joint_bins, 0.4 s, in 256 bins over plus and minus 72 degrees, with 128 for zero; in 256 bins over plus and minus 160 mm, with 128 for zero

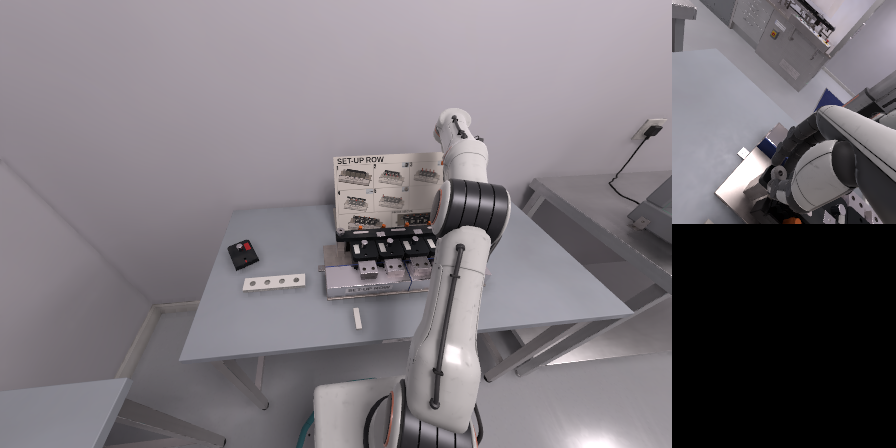R joints 23 40 55 -87 154 78, 553 -308 956, 0 0 -100, -98 -18 0, 20, tips 23 45 177, 34 86 178, 9 87 177, -14 61 80, -31 59 72. Torso joints 383. Base. Head -6 42. Camera 26 146 1457, 74 -8 -67, -10 -99 0

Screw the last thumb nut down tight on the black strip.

122 107 160 151 70 132 57 128 123 127 128 131 128 128 131 128 128 127 133 128 126 134 128 128 128 128 128 128
